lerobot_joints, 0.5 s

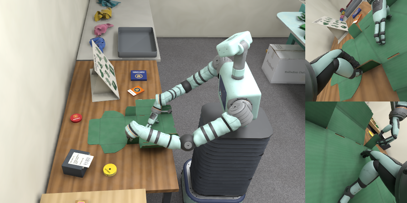R joints 46 18 -39 90 61 -79 21, 506 22 -2, 2 2 -100, 59 81 2, 81, tips 13 -31 89, 18 110 90, 4 110 91. L joints 60 23 -10 55 90 -98 -25, 634 161 59, 0 0 -100, -37 93 0, 1, tips 13 -30 104, 17 -42 104, 3 -45 106. Torso joints 226. Base. Camera 562 1271 1292, -3 -76 -65, -100 1 4
{"right_j1.pos": 45.8, "right_j2.pos": 17.7, "right_j3.pos": -39.5, "right_j4.pos": 90.0, "right_j5.pos": 61.1, "right_j6.pos": -78.5, "right_j7.pos": 20.9, "right_grip.pos": 100, "right_thumb_x.pos": 12.6, "right_thumb_y.pos": -31.3, "right_thumb_z.pos": 88.7, "right_index_x.pos": 17.8, "right_index_y.pos": 109.8, "right_index_z.pos": 89.6, "right_middle_x.pos": 3.6, "right_middle_y.pos": 110.2, "right_middle_z.pos": 90.8, "left_j1.pos": 60.1, "left_j2.pos": 23.2, "left_j3.pos": -10.3, "left_j4.pos": 55.0, "left_j5.pos": 89.7, "left_j6.pos": -98.0, "left_j7.pos": -25.1, "left_grip.pos": 1, "left_thumb_x.pos": 12.7, "left_thumb_y.pos": -30.2, "left_thumb_z.pos": 104.3, "left_index_x.pos": 17.4, "left_index_y.pos": -41.6, "left_index_z.pos": 104.3, "left_middle_x.pos": 3.4, "left_middle_y.pos": -45.4, "left_middle_z.pos": 105.8, "t1.pos": 226.3, "forward.pos": 0.0, "left.pos": 0.0, "turn_left.pos": 0.0}

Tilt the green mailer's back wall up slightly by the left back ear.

{"right_j1.pos": 45.9, "right_j2.pos": 17.6, "right_j3.pos": -39.8, "right_j4.pos": 88.8, "right_j5.pos": 61.6, "right_j6.pos": -78.8, "right_j7.pos": 20.4, "right_grip.pos": 100, "right_thumb_x.pos": 9.9, "right_thumb_y.pos": -29.3, "right_thumb_z.pos": 90.7, "right_index_x.pos": 17.8, "right_index_y.pos": 109.8, "right_index_z.pos": 89.6, "right_middle_x.pos": 5.4, "right_middle_y.pos": 96.6, "right_middle_z.pos": 97.4, "left_j1.pos": 58.2, "left_j2.pos": 23.7, "left_j3.pos": -11.0, "left_j4.pos": 61.6, "left_j5.pos": 90.8, "left_j6.pos": -100.4, "left_j7.pos": -19.6, "left_grip.pos": 0, "left_thumb_x.pos": 14.6, "left_thumb_y.pos": -43.1, "left_thumb_z.pos": 99.3, "left_index_x.pos": 16.8, "left_index_y.pos": -36.1, "left_index_z.pos": 101.3, "left_middle_x.pos": 3.8, "left_middle_y.pos": -38.8, "left_middle_z.pos": 102.7, "t1.pos": 225.9, "forward.pos": 0.0, "left.pos": 0.1, "turn_left.pos": 0.0}
